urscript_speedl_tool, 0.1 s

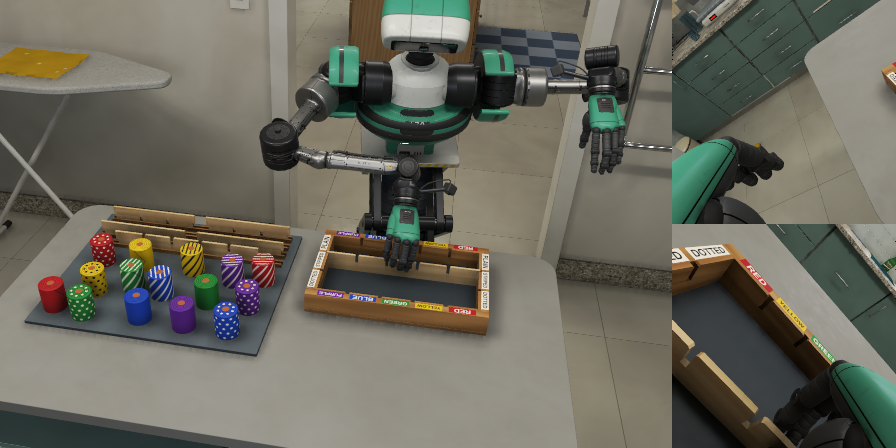R 184 1010 1360, -10 99 -9, -2 -9 -100, 2, tips 15 37 124, 21 55 126, 4 53 125, -12 51 121, -28 51 109. L 598 764 1458, 0 100 0, 1 0 100, 96, tips 15 12 123, 21 -106 124, 4 -106 125, -13 -107 122, -28 -104 102. Base. Camera 1057, 1 55 83, 100 -2 0

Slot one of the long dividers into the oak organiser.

speedl(in_tool([0.000, 0.000, 0.000, 0.00, 0.00, 0.00]), a=5) # right
rq_move(243) # right
set_thumb([-0.001, -0.011, 0.003]) # right
set_index([0.000, 0.010, 0.003]) # right
set_middle([0.000, 0.012, 0.002]) # right
set_ring([-0.001, 0.012, 0.002]) # right
set_little([0.000, 0.011, 0.000]) # right
speedl(in_tool([0.000, 0.000, 0.000, 0.00, 0.00, 0.00]), a=5) # left
rq_move(0) # left
set_thumb([0.000, 0.000, 0.000]) # left
set_index([0.000, 0.000, 0.000]) # left
set_middle([0.000, 0.000, 0.000]) # left
set_ring([0.000, 0.000, 0.000]) # left
set_little([0.000, 0.000, 0.000]) # left
set_base([0.000, 0.000, 0.00])
